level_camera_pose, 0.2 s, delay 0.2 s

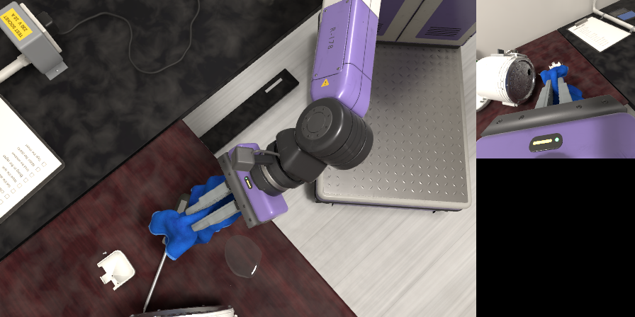R -60 681 86, -70 64 -31, -41 0 91, 14. Camera 1603, 0 97 26, 100 0 0
R485670272430564469459500591014

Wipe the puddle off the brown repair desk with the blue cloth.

R503677260431566469460500592007
